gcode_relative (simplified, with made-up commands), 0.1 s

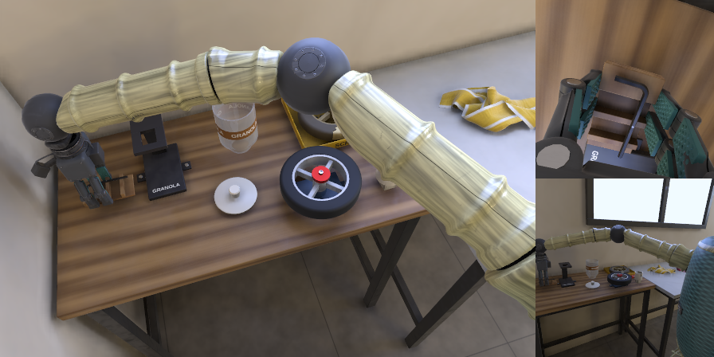R 982 -266 852, 0 1 -100, 60 -80 -1, 59. Camera 395 43 1612, 26 -51 -82, -92 -38 -6

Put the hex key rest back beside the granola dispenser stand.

G91 G1 X9.7 Y-13.9 Z0.3 A-0.1 B-0.5 C8.3 S49.5
